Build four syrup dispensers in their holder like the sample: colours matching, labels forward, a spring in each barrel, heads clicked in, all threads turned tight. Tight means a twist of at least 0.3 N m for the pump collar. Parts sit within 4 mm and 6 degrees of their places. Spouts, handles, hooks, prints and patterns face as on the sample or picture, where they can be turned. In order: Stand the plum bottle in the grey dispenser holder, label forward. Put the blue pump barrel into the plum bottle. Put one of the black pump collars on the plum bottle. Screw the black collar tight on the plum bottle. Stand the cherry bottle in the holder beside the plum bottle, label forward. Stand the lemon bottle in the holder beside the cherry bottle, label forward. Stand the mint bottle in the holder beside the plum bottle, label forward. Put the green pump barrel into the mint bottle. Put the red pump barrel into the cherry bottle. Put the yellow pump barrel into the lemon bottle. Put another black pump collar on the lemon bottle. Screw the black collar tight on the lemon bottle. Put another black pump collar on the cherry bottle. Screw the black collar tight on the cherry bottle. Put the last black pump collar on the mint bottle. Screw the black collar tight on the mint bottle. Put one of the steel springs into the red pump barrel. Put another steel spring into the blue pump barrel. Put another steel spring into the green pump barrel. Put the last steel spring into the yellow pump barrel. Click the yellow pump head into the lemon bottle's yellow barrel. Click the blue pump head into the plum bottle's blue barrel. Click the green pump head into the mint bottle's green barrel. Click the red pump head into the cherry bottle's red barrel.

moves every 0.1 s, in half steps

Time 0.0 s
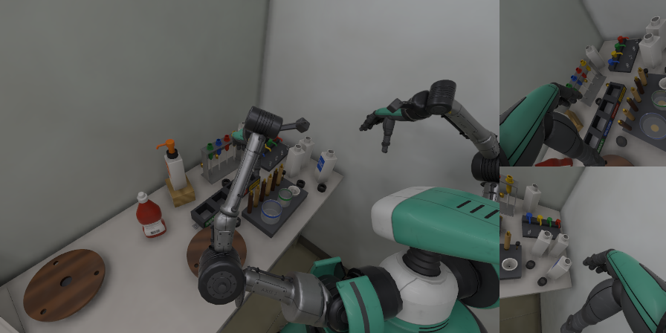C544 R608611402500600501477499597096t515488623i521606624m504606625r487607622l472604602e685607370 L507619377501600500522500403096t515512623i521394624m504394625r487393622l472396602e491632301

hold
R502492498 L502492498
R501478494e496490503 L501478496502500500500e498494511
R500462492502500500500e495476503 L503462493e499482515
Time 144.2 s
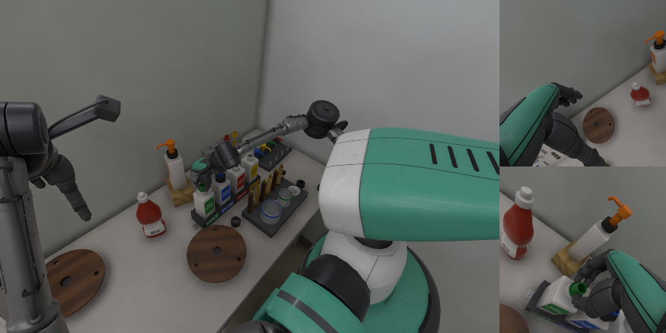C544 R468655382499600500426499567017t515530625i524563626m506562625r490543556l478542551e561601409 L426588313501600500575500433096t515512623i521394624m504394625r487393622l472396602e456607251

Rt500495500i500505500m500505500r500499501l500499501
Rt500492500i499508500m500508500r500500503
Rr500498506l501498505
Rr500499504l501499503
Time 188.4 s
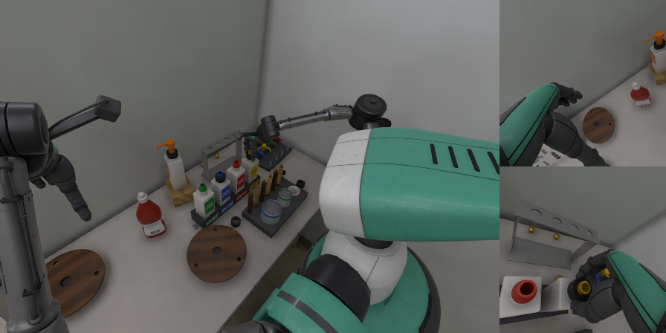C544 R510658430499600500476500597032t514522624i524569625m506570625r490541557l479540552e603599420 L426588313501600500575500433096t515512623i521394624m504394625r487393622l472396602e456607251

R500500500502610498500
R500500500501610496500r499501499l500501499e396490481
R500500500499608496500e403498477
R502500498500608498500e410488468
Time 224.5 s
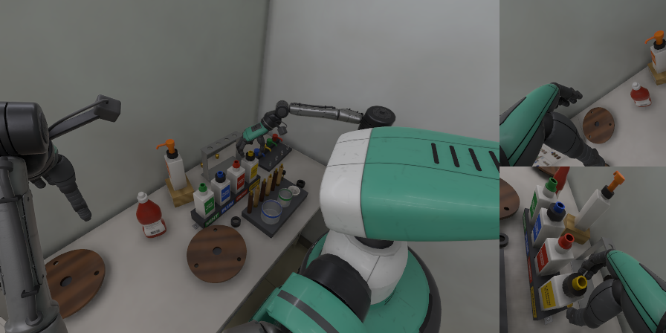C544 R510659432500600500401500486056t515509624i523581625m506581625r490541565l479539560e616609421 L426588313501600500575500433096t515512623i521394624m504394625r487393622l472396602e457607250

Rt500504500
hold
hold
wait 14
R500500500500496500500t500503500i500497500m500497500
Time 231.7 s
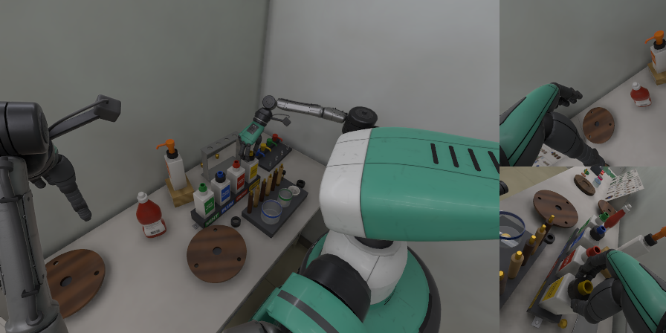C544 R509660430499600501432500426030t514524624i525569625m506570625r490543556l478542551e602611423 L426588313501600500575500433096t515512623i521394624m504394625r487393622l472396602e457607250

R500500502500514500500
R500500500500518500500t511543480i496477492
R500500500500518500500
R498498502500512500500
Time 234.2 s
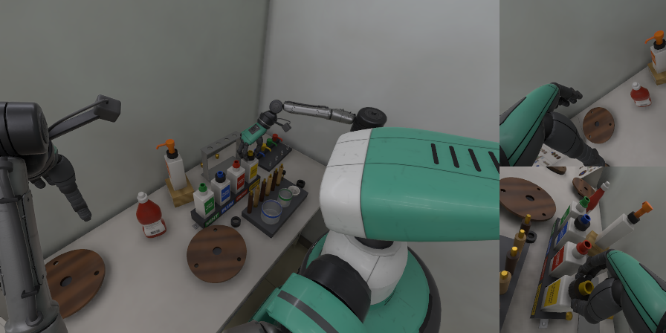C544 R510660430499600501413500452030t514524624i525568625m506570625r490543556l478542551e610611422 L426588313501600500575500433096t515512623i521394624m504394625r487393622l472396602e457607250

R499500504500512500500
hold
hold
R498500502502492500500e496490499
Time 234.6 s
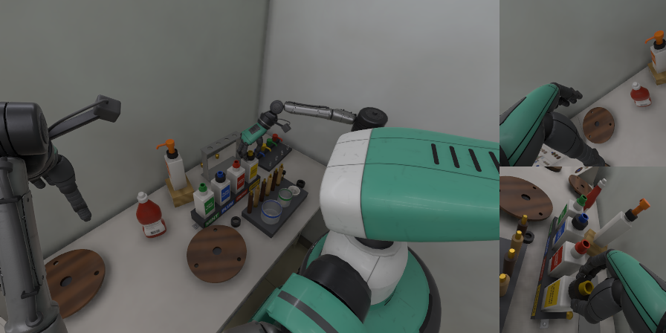C544 R510660430499600501411500455030t514524624i523568625m506570625r490543556l478542551e610611422 L426588313501600500575500433096t515512623i521394624m504394625r487393622l472396602e457607250

R498500502502482500500e486494501
R498500502500488500500
hold
hold
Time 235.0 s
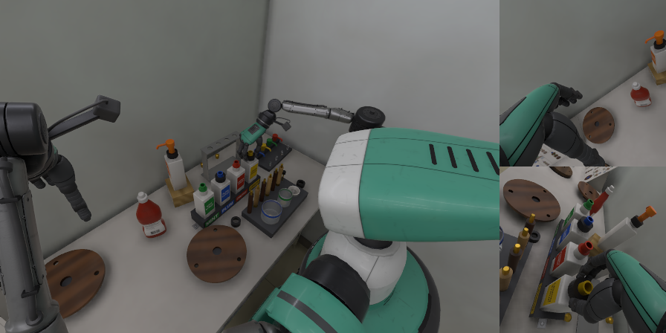C544 R509660430499600501416500446030t518523624i523568625m506569625r490543556l478542551e608610422 L426588313501600500575500433096t515512623i521394624m504394625r487393622l472396602e456607250

hold
R500500502500500500500t509534487i498483494m499484494
R500500500502498500500t503512498i499494499m500494499
Rt500499500i500501500m501500500
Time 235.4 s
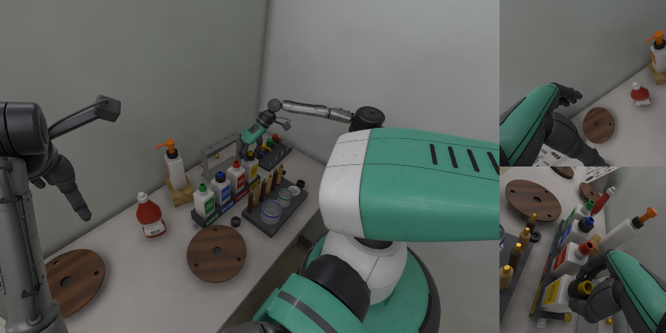C544 R509660430499600501417500445031t518523624i523569625m506569625r490543556l478542551e608610422 L426588313501600500575500433096t515512623i521394624m504394625r487393622l472396602e456607250

R500496500t500499500m500501500
R500484502t500499500i500502500m500502500
R500468500t501499500i500502500m500502500
R502448498500502500500t500495499i500506500m500505500r500499501l500499501
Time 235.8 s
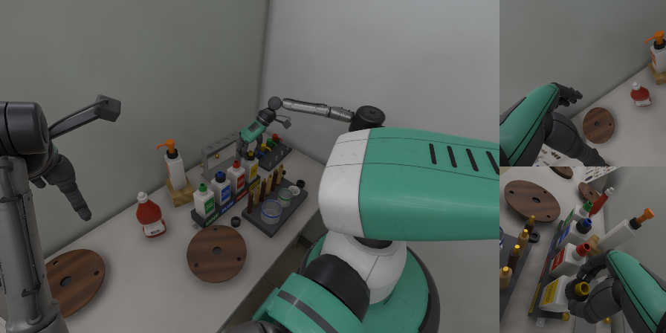C544 R509656430499600502416501445036t517520625i523572625m506572625r490543556l478542551e608610422 L426588314501600500575500433096t515512623i521394624m504394625r487393622l472396602e456607250

R508436498500504500500t499490499i500512500m500511500r500499502
R531438502500516500500t498493500i500509500m500508500r500498506l500498505
R554452503500528500500i500503500m500504500r500499504l500499504
R570474502500534500500r500497504l501498504e582500481
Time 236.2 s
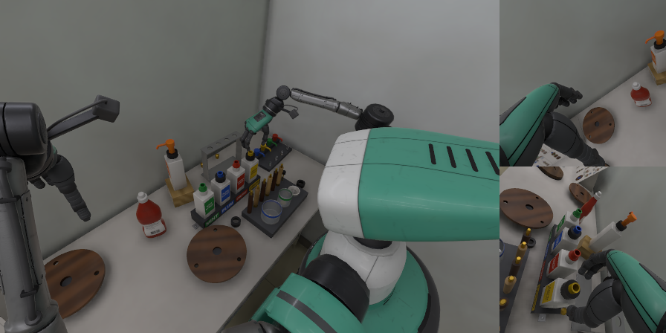C544 R515644430499600502411500455054t516512624i523582625m506581625r490541561l478540555e615607421 L426588313501600500575500433096t515512623i521394624m504394625r487393622l472396602e456607250

R576494503498536500500t499501500r500498503l501499503
R578506502498536500500r500499503
R576512503500536498500
R576516503500536498500r500501502l500500501
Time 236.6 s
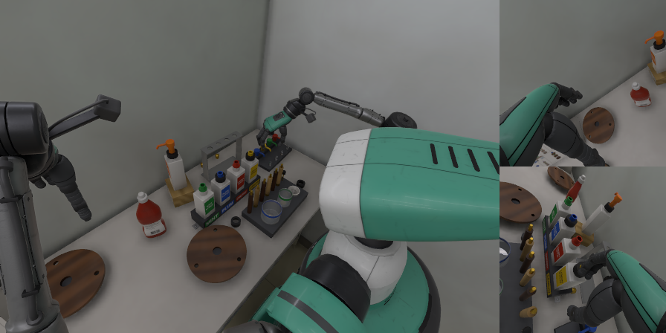C544 R532645431499600502402500480053t515513624i523580625m506581625r490539564l479539558e634612415 L426588313501600500575500433096t515512623i521394624m504394625r487393622l472396602e456607250

R577518505500536500500l500500501
R577518505500536500500l500500501
R576518503500538498500r500500501
R576518503500538498500
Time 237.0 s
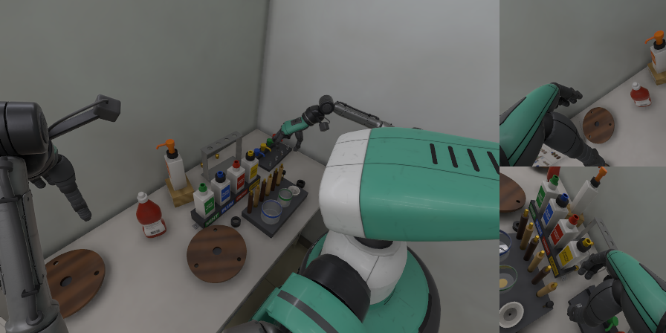C544 R548649431500600502400500508053t515513624i523580625m506581625r490540565l479539559e649620405 L426588313501600500575500433096t515512623i521394624m504394625r487393622l472396602e456607250

R577520505500536500500
R575532505498534500500e552542436
R568548502498532498500e546544435
R549572502500524498500
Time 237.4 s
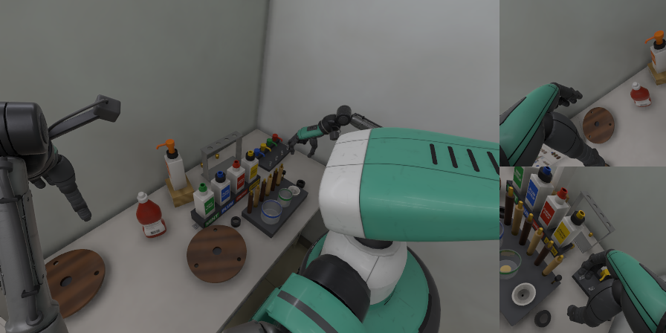C544 R563656432500600501406499533053t515513624i523580625m506581625r490540566l479539559e661629391 L426588313501600500575500433096t515512623i521394624m504394625r487393622l472396602e456607250

R535590503500516500500
R527602503500512500500
R523602501500512500500e517508466
R518598500502508500500e508508478
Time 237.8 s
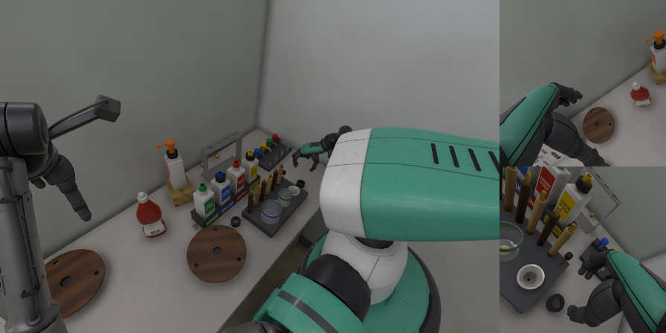C544 R570676432500600501410499543053t515513624i523580625m506581625r490540566l479539559e666632382 L426588313501600500575500433096t515512623i521394624m504394625r487393622l472396602e457607250

R514590499502506500500e505504487
R508568500e500500498
R504546501
R500520500500500500500
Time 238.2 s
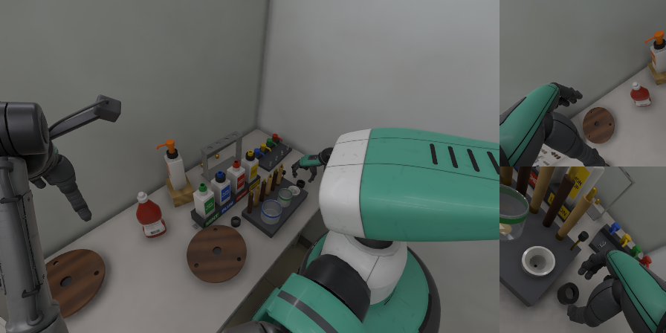C544 R572691433500600501411499546053t515513624i523580625m506581625r490540566l479539559e666632381 L426588313501600500575500433096t515512623i521394624m504394625r487393622l472396602e456607250

R500506498
R500500500
hold
R500500500
R500508500
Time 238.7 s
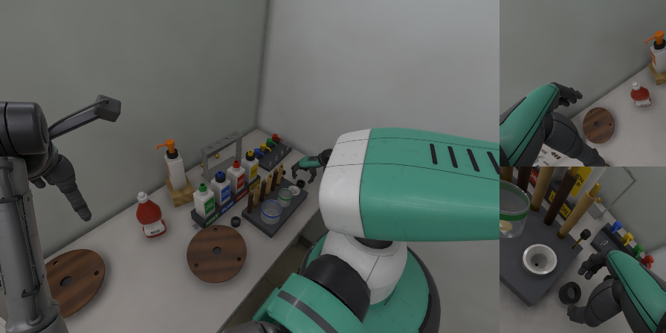C544 R572692433500600501411499546053t515513624i523580625m506581625r490540566l479539559e666632381 L426588313501600500575500433096t515512623i521394624m504394625r487393622l472396602e456607250

R500516500
R500526500
R500532500
R500528500e497484513
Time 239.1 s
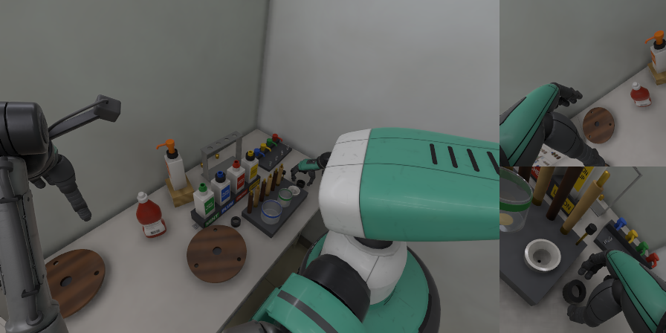C544 R571698433500600501411500546053t515513624i523580625m506581625r490540566l479539559e665631382 L426588313501600500575500433096t515512623i521394624m504394625r487393622l472396602e456607250

R500520500e497482513
R500512500
hold
hold
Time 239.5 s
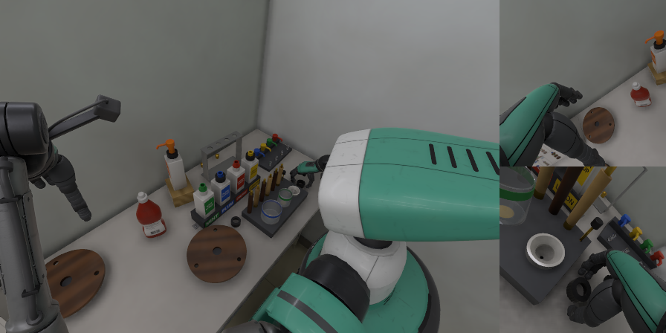C544 R571701433500600501411499546053t515513624i523580625m506581625r490540566l479539559e665629384 L426588313501600500575500433096t515512623i521394624m504394625r487393622l472396602e456607251

hold
Rt500505500i500495500m500495500
hold
Rt500505500i500495500m500495500
Rt500504500i500496500m500495500
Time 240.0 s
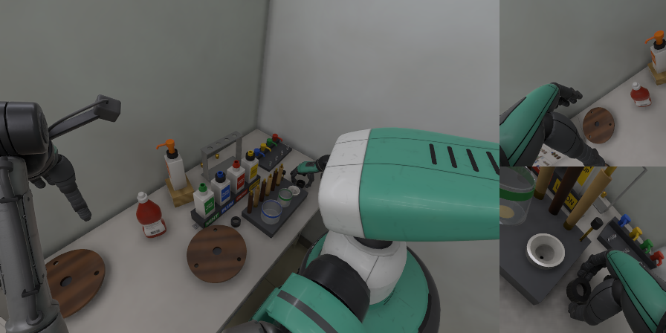C544 R571701433500600501411499546043t515517624i523576625m506576625r490540566l479539559e665629384 L426588313501600500575500433096t515512623i521394624m504394625r487393622l472396602e456607250

Rt500504500i500496500m500495500
Rt500504500i500496500m500495500
Rt500504500i500496500m500495500
Rt500499500i500496500m500495500
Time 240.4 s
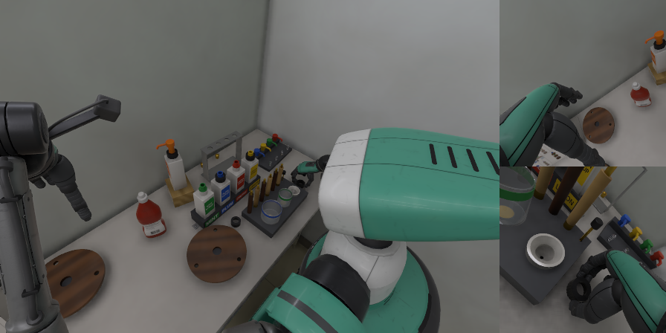C544 R571701433500600501411499546035t515520624i523571625m506571626r490540566l479539559e665629384 L426588313501600500575500433096t515512623i521394624m504394625r487393622l472396602e456607250

Rt500502500i500499500m500499500
Rt500508499i500499500m500498499r500501498l500501499
Rt501514497i500498499m500497498r500500497l501500497
Ri500496499m500496498l501501497
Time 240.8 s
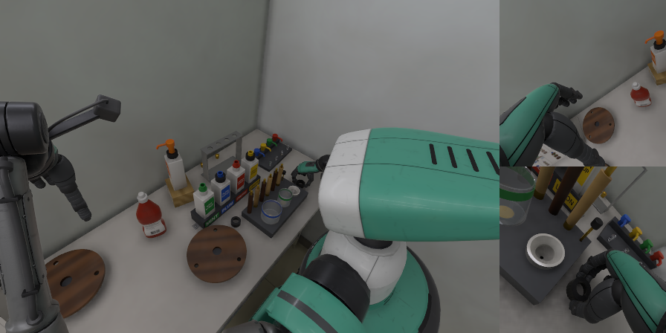C544 R571701433500600501411499546034t515522624i524571625m506570625r490540564l479539558e665629384 L426588313501600500575500433096t515512623i521394624m504394625r487393622l472396602e456607250

R500490500i499493499m500493498r500500497
R500476500t500510498r500500497l501501498
R500452498498500500500l500500498
R498426498t500511498r500500497l500500498
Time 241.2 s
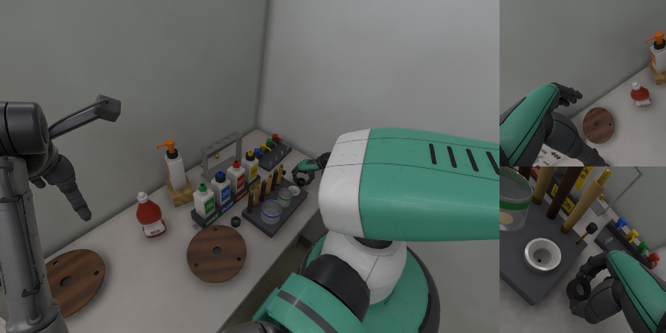C544 R571697433500600501411500546033t515522624i524570626m506570625r491540561l479540555e666629383 L426588313501600500575500433096t515512623i521394624m504394625r487393622l472396602e456607251

R494408499500498500500e506506489
R489398498500494500500r499501497l500501498e502508498
R483394497500492500500e494506511
R478396494500488500500
